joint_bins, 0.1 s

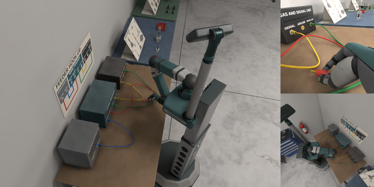R joints 9 91 128 -95 60, 399 -14 881, 57 44 -69, 61 -79 0, 3, tips 16 35 124, 16 60 126, 6 45 64. Torso joints 872. Base. Camera -339 1058 2438, 41 -52 -75, -76 -64 4

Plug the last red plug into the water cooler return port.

128 126 131 128 128 0 128 126 129 127 130 129 128 128 128 128 128 128 128
